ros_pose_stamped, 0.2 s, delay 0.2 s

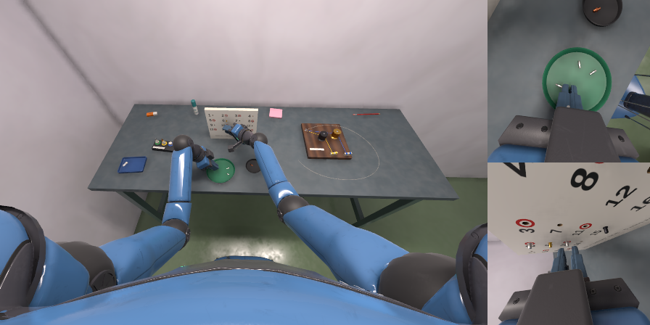R 732 105 105, 65 67 -36, 0 -47 -88, 14. L 557 154 28, 13 -40 -90, -95 -32 1, 4. Camera 102 2 759, 55 2 -83, 3 -100 0
right_pose: {position: {x: 0.7318, y: 0.1046, z: 0.1050}, orientation: {x: -0.806, y: 0.177, z: -0.294, w: 0.483}}
right_gripper: {position: 0.0136}
left_pose: {position: {x: 0.5568, y: 0.1543, z: 0.0280}, orientation: {x: 0.794, y: -0.567, z: 0.176, w: 0.129}}
left_gripper: {position: 0.0037}

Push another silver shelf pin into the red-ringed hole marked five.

right_pose: {position: {x: 0.6590, y: 0.0732, z: 0.1116}, orientation: {x: -0.805, y: 0.177, z: -0.295, w: 0.483}}
left_pose: {position: {x: 0.5815, y: 0.1401, z: 0.0554}, orientation: {x: 0.852, y: -0.468, z: 0.173, w: 0.157}}
left_gripper: {position: 0.0000}
